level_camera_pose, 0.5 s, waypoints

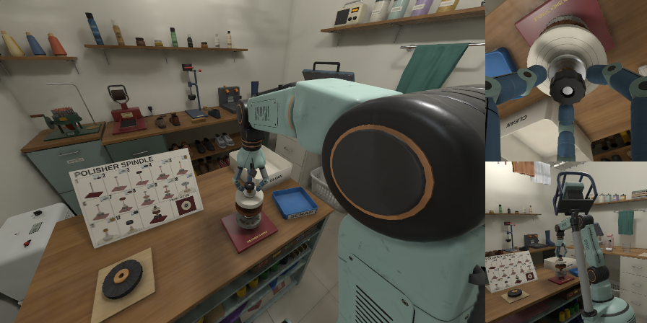R 26 376 434, 0 100 0, -87 0 49, 45, tips 0 -30 146, 27 16 146, -27 16 146. Base. Camera 613, 0 54 84, 100 0 0
R507594359500600500413500549045t500500500i500500500m500500500 B500500500

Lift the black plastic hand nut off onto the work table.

R507594359500600500504500600045
